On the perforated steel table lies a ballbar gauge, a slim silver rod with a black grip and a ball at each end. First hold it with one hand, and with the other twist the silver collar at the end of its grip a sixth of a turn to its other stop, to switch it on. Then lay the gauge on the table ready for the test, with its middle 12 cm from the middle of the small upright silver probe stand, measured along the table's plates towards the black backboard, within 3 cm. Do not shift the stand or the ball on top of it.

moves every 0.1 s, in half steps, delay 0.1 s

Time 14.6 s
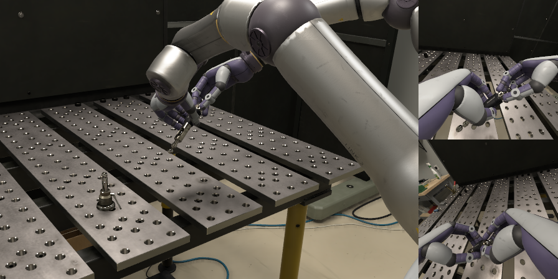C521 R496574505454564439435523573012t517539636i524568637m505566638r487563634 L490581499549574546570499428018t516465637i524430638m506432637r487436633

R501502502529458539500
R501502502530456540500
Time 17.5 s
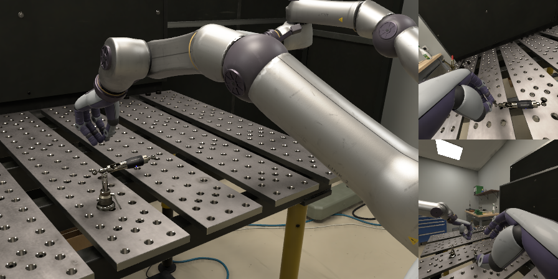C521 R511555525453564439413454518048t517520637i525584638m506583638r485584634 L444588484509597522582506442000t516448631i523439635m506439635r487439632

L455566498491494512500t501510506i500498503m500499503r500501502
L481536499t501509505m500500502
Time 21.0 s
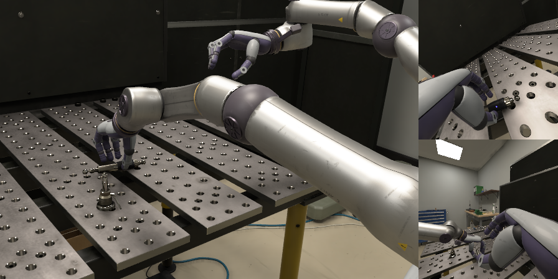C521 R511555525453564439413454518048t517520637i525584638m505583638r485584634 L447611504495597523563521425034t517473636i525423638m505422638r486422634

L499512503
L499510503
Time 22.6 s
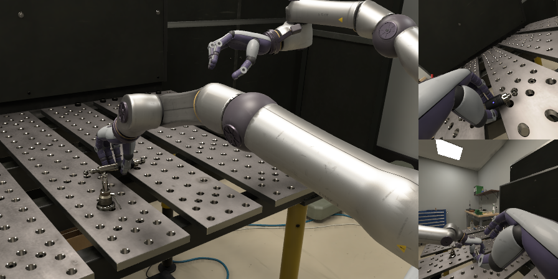C521 R511555525453564439413454518048t517520637i525584638m505583638r485584634 L447614505495597523563521425021t516469637i524431638m506432638r487433634

Lt502475492i499511496m500507497r500503499
Lt503472489i499515494m500508496r500504498
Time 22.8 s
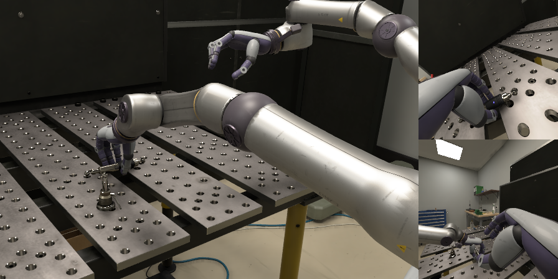C521 R511555525453564439413454518048t517520637i525584638m505583638r485584634 L447615505495597523563521425019t517468637i524431638m506433638r487435634

Lt502475490i499515494r500505498
Lt501483494i499515495m500506498r500506498
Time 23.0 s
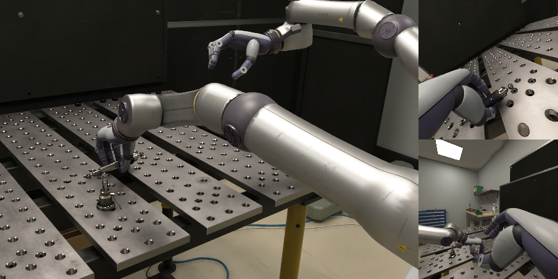C521 R511555525453564439413454518048t517520637i525584638m506583638r485584634 L447615505495597523563521425007t517459634i524435637m506437636r487436634

Lt501496500i500505499m500501501r500501500
Lt500502502i500502500m500499502r500499501
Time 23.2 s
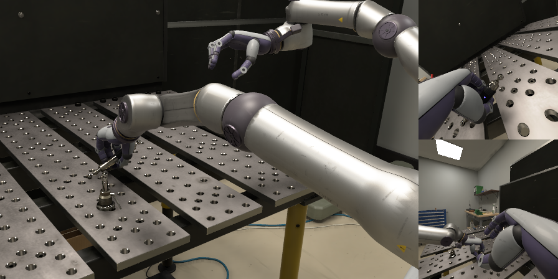C521 R511555525453564439413454518048t517520637i525584638m506583638r485584634 L447615505495597523563521425000t517450631i523440635m505441634r487439632

Li500501500m500499501
Lt500499499i500501499m500500499r500501500
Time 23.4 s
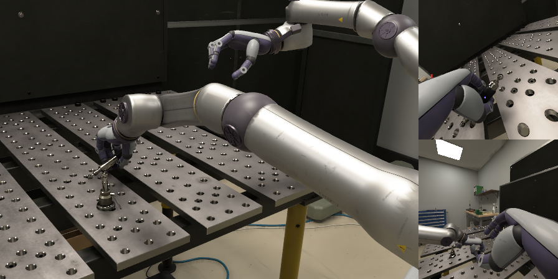C521 R511555525453564439413454518048t517520637i525584638m506583638r485584634 L447615505495597523563521425000t517451632i523439636m505440635r487439633

Lt500499498i500500499r500500499
Lt500500499i500499500m500499499r500499499
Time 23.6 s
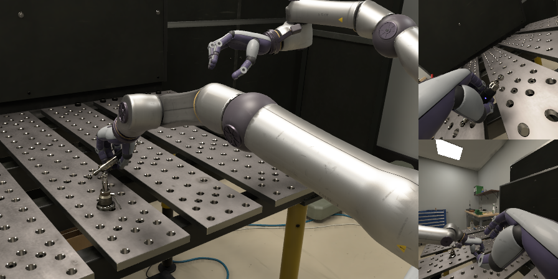C521 R511555525453564439413454518048t517520637i525584638m505583638r485584634 L447615505495597523563521425000t517452633i523439636m506440635r487439633

Lt500501500i500498500m500497500r500497500
Lt500502500i500497500m500496500r500497500
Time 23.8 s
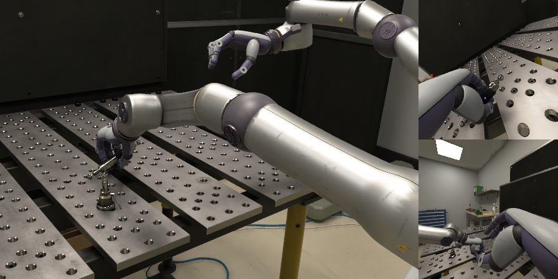C521 R511555525453564439413454518048t517520637i525584638m505583638r485584634 L447615505495597523563521425000t517452632i523438636m506440634r487439632

Lt500512502i501490501m500489501r499491500
Lt500520504i501485502m500487503r499490501
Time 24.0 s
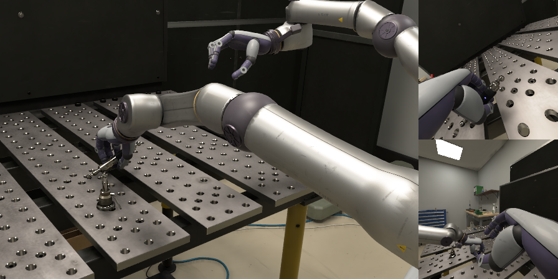C521 R511555525453564439413454518048t517520637i525584638m506583638r485584634 L447615505495597523563521425000t517453632i524437636m506438635r487437633

Lt500523504i501487502m500489503r499493501
Lt500519503i501490501m500494502r499492501
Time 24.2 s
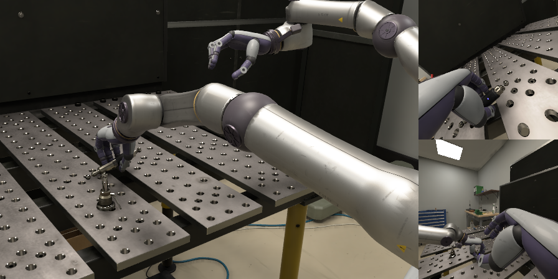C521 R511555525453564439413454518048t517520637i525584638m506583638r485584634 L447615505495597523563521425019t517464634i524428637m505429636r486430633

Lt500507501i500498500m500497500
Lt500498500i500502500m500498500
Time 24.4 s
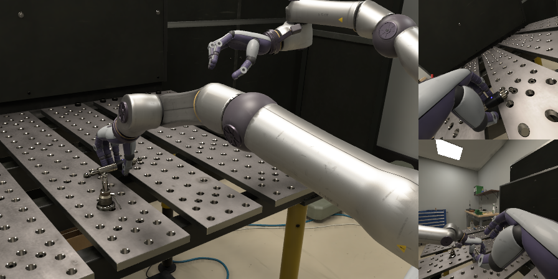C521 R511555525453564439413454518048t517520637i525584638m506583638r485584634 L447614505495597523563521425039t517478637i525421638m505424638r486426633

Lt500495500
hold
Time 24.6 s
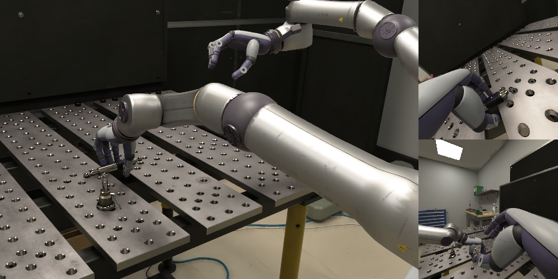C521 R511555525453564439413454518048t517520637i525584638m506583638r485584634 L447614505495597523563521425040t517479637i525421638m506423637r486422634

hold
hold
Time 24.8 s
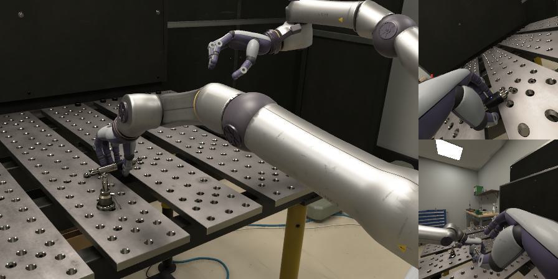C521 R511555525453564439413454518048t517520637i525584638m505583638r485584634 L447614505495597523563521425037t517476637i525423638m506422638r486422634

L504498507t499495500i500504500m500504500r500504500
L506496510r500505500
Lt500495500i500504500m500505500r500505500
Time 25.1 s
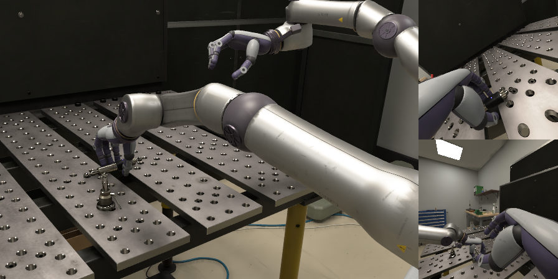C521 R511555525453564439413454518048t517520637i525584638m505583638r485584634 L447614505495597523563521425036t517475637i525423638m506423638r486422634

L501500502t500495500i500505500m500505500r500505500
Lt500495500m500505500r500505500
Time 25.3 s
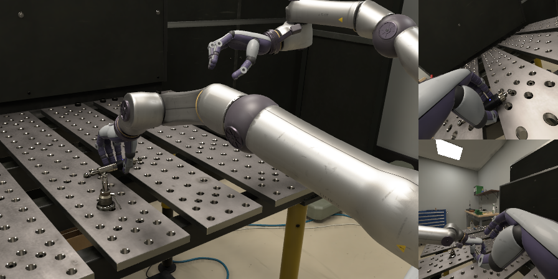C521 R511555525453564439413454518048t517520637i525584638m505583638r485584634 L448614506495597523563521425028t516471637i524426638m505427638r486427634

Lt500496500i500505500m500505500r500505500
Lt500499500i500501500m500499500r500505500
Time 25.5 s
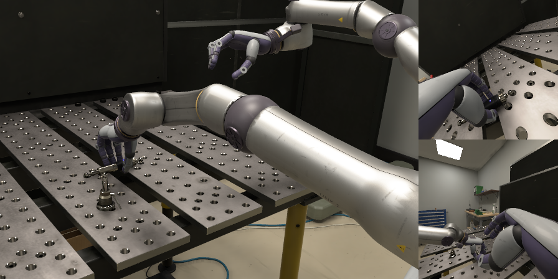C521 R511555525453564439413454518048t517520637i525584638m506583638r485584634 L448614506495597523563521425022t516468637i524429638m505430638r487430634

Lt501489497i500506498m500502499
Lt502478492i499511496m500505497r500503499
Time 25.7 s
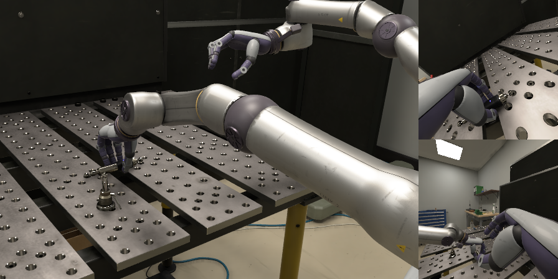C521 R511555525453564439413454518048t517520637i525584638m506583638r485584634 L448614506495597523563521425022t516468637i524430638m506430638r487432634

Lt503471489i499515495m500508497r500505498
Lt503473490i499516495
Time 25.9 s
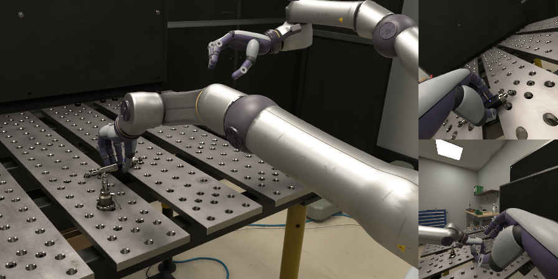C521 R511555525453564439413454518048t517520637i525584638m505583638r485584634 L448614506495597523563521425019t517466637i524430638m505431637r487433634

Lt502473490i499517494m500508497
Lr500504499
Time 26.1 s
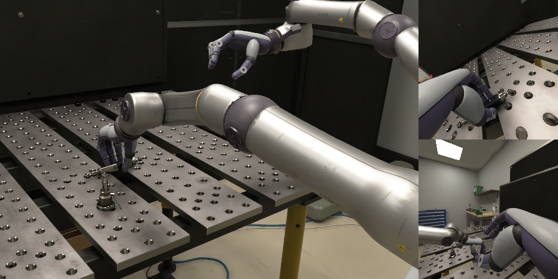C521 R511555525453564439413454518048t517520637i525584638m506583638r485584634 L448614506495597523563521425018t517465636i524430638m505431637r487434634

hold
L499496498
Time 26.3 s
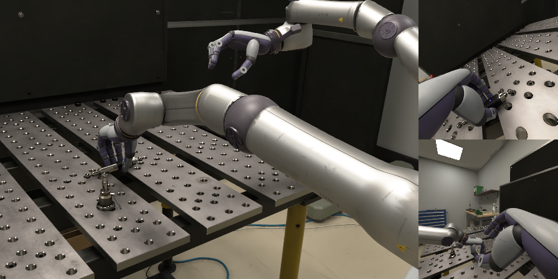C521 R511555525453564439413454518048t517520637i525584638m506583638r485584634 L448614506495597523563521425018t517466637i524431638m506431637r487434634

L492480491499494498500
L484462479498488497500
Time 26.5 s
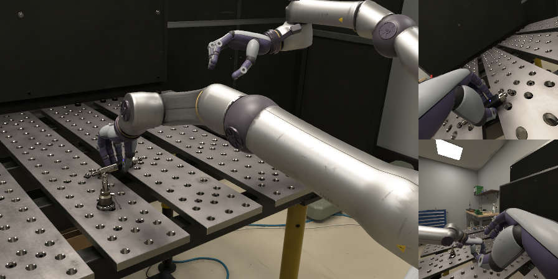C521 R511555525453564439413454518048t517520637i525584638m505583638r485584634 L448614506495597523563521425018t517466637i524431638m505432637r487434634

L471460466497478495500
L460470451496470493500
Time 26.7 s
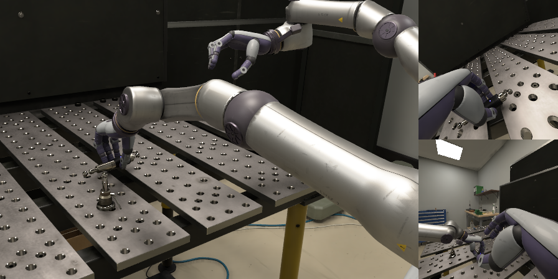C521 R511555525453564439413454518048t517520637i525584638m506583638r485584634 L446610504495597522566520428018t517466637i524431638m506432637r487434634

L453482442497466490500
L451492438497466490500
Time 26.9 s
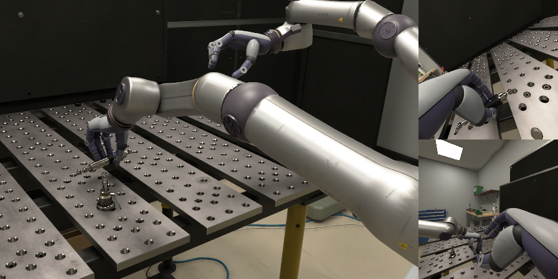C521 R511555525453564439413454518048t517520637i525584638m506583638r485584634 L442607499495598520575517436018t517466637i524431638m505432637r487434634

L452504440495466491500
L459514448495468491500
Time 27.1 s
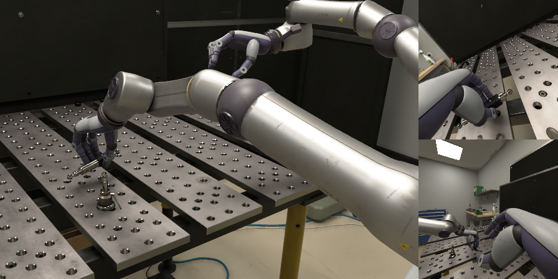C521 R511555525453564439413454518048t517520637i525584638m506583638r485584634 L436606492497598519583513446018t517466637i524431638m506432637r487434634

L466526462496476493500
L479530475498484497500
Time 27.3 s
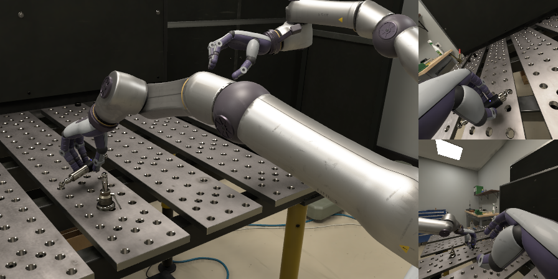C521 R511555525453564439413454518048t517520637i525584638m505583638r485584634 L432607486498599517590509456018t517466637i524431638m505432637r487434634

L491522489
L498506497
